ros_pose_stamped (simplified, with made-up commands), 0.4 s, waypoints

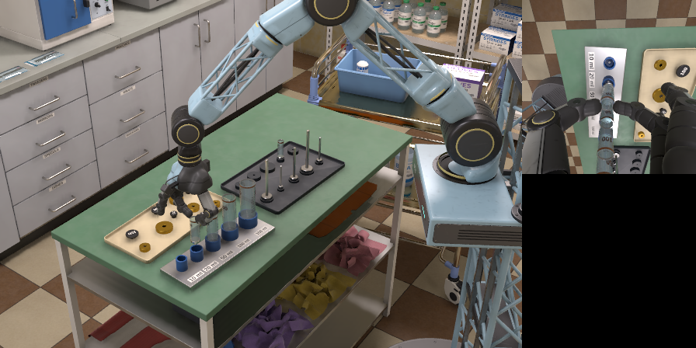R 760 62 155, 0 0 -100, 80 -60 0, 17, tips 0 -24 159, 30 96 175, 0 17 160, -30 96 175. Camera 464 1643 1300, 6 -84 -53, -100 -7 0
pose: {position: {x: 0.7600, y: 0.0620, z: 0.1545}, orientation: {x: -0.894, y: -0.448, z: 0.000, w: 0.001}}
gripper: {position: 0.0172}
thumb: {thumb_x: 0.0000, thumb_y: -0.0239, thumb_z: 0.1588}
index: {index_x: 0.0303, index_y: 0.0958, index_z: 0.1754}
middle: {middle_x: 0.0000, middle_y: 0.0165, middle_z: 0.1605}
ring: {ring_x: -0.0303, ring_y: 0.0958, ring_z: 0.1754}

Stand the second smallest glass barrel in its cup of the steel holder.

pose: {position: {x: 0.7600, y: 0.0620, z: 0.1505}, orientation: {x: -0.895, y: -0.446, z: 0.000, w: -0.001}}
gripper: {position: 0.0029}
thumb: {thumb_x: 0.0000, thumb_y: -0.0135, thumb_z: 0.1532}
index: {index_x: 0.0303, index_y: 0.0962, index_z: 0.1752}
middle: {middle_x: 0.0000, middle_y: 0.0011, middle_z: 0.1520}
ring: {ring_x: -0.0303, ring_y: 0.0962, ring_z: 0.1752}
